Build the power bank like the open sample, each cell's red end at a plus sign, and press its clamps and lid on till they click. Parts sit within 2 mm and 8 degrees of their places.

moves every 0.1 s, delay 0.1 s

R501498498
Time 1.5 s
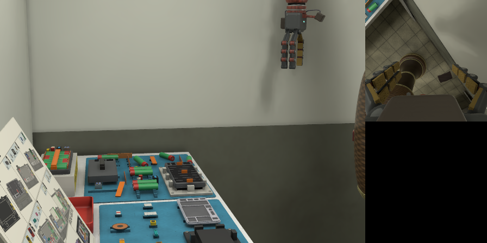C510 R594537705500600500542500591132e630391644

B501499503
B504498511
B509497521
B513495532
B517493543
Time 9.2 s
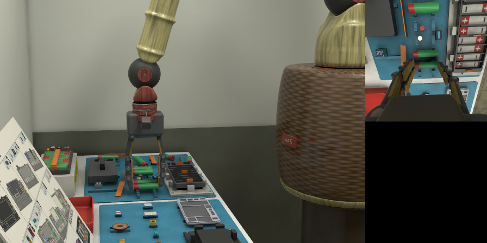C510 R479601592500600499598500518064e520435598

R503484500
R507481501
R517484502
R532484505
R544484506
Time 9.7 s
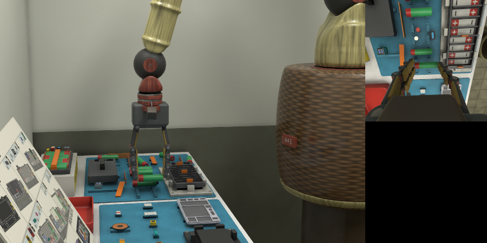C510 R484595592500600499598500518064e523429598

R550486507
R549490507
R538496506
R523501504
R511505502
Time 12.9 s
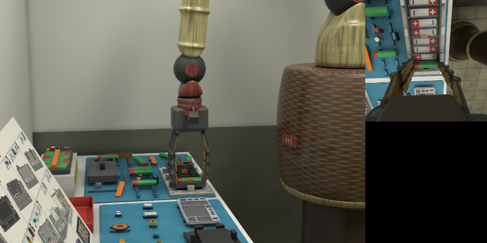C510 R508598596500600500598500518070e528427599

hold
hold
R501491500
R500483501
R493482502
R485487503
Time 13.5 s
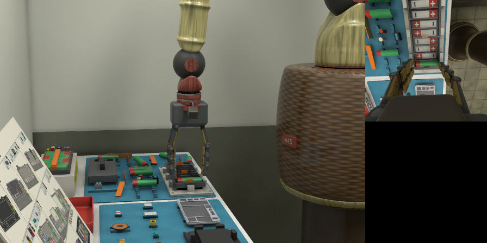C510 R507594596500600500598500518070e529424599

R469493504
R455497506
R448500508
R451503508499500500500
R463505506
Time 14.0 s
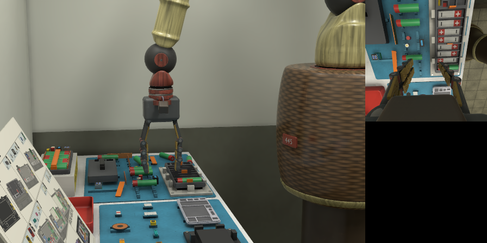C510 R487593599501600500598499518070e526425602

R477506504
R492506501
R498505500
R501503499
R501502500
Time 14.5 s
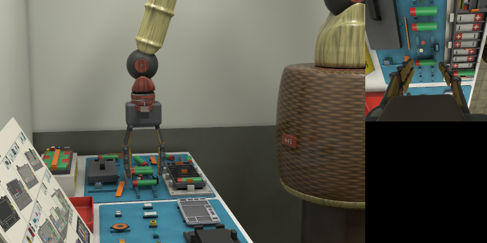C510 R478597600501600499598499518070e521431604

hold
hold
hold
hold
R501502499
R501506499
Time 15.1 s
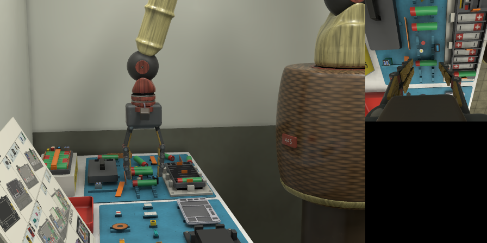C510 R478597600500600499598500518070e520432604

R502508500
R501506500
R501503500
R502501500501500501500
R502500500
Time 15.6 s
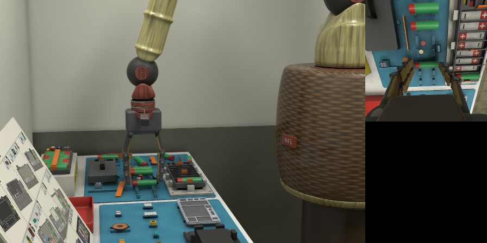C510 R478601600500600500598500518070e519435603

hold
hold
R501498500500500500491
hold
hold
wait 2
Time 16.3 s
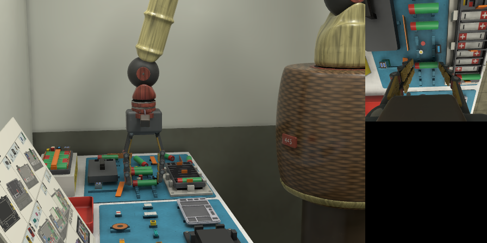C510 R478601600500600500598500518066e519435603

hold
hold
R502499499500500500496
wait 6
R501491500
R503485500
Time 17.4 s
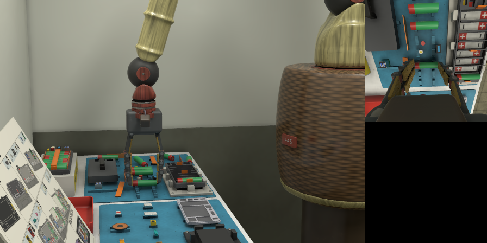C510 R478601600500600500598500518064e519435603

R507482500
R517484500
R532486501
R545487502
R551490502
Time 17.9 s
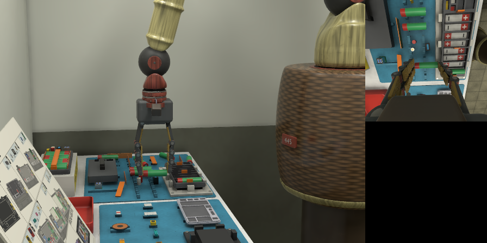C510 R487594601499600500598500518064e524428603

R550493501
R538499501
R524503501
R511505501
R504505500
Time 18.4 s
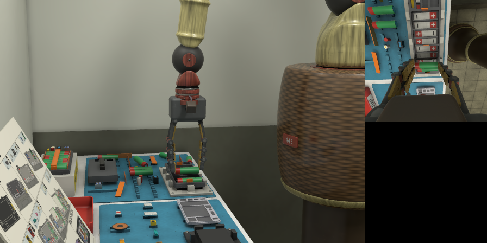C510 R507593602500600500598500518064e530422603

R501503500
R501502500
hold
hold
hold
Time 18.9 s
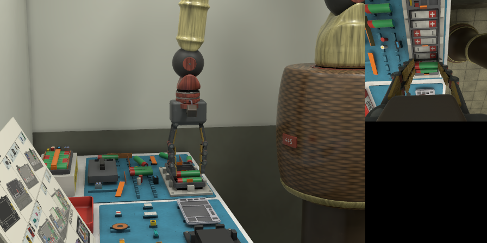C510 R507595602500600500598500518064e529424603

R501500500
R500502500499501500500
R500505500
R500506500
R501504500
R502502500
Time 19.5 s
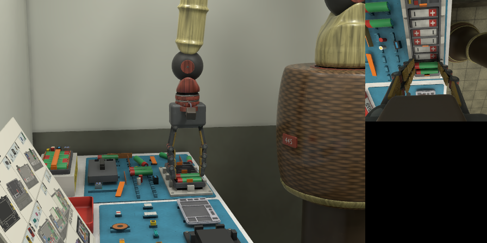C510 R506597602500600499599500517064e528426604

hold
hold
hold
R502499500500500500510
R502499500500500500506
hold
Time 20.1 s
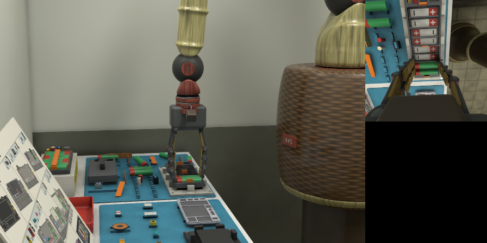C510 R507598602500600500599500517064e527427604

hold
hold
hold
hold
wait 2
R501490500
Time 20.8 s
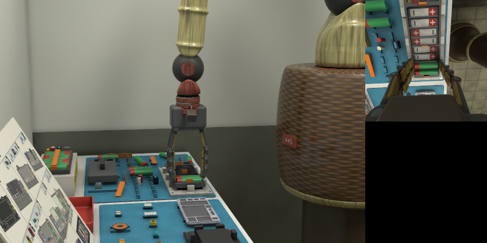C510 R507598602500600500599500517070e527427604

R501483502
R501483509500506501500
R502488520500515500500
R502491538500529500500
R501493555500540500500
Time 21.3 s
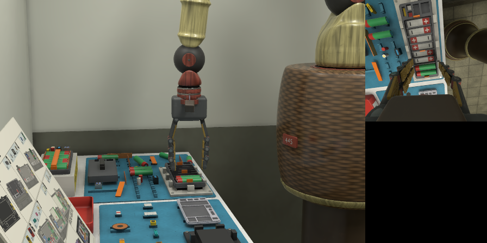C510 R507592607500600500600500502070e530422607

R502496566500548500500
R503499569500551500500
R504502570500553500500
R504504569501553500500
R503506567501551500500
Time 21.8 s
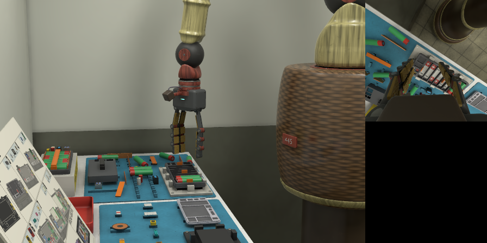C510 R507592642499600499565499424070e532421632

R503508561501546499500
R503509546501535499500
R502508529502522500500
R502507513502510500500
R501505503501503500500
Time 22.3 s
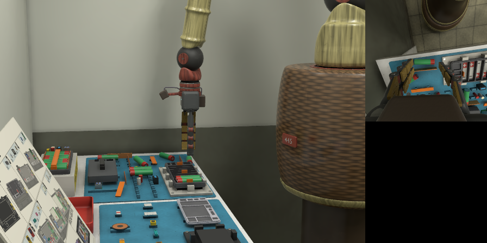C510 R507597666500600499507499400070e534427652

R501504499
R501502500
hold
R501499500
hold
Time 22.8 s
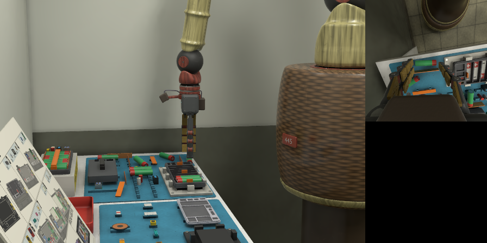C510 R507599666500600500506500400070e533429653

hold
hold
hold
R502502500
R502506500
R501508500
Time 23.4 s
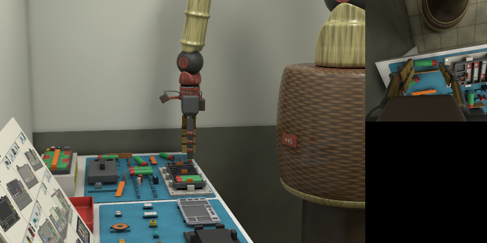C510 R508600666500600500506500400070e533430653

R501506500
R501503500
R502501499
hold
R501499499501500501491
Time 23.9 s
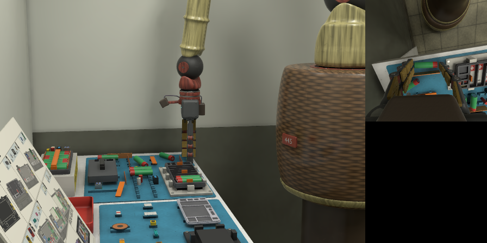C510 R507603666500600500506500400070e532433654

R501498500
R501498500500500500500
hold
hold
hold
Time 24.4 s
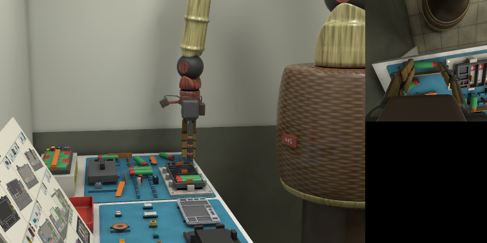C510 R507603666500600500506500400065e532433653

hold
hold
R502491499500500500496
R502483498500499500500
R501479492500493500500
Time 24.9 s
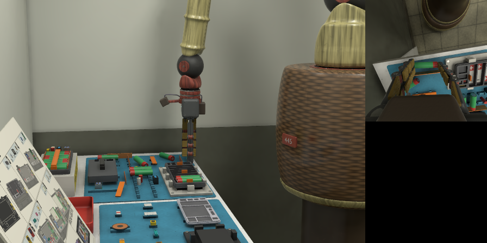C510 R507601666499600500506500400064e532432653

R500479482500485500500
R499480464500472500500
R498481449500460500500
R498484440500452500500
R498486437499449500500
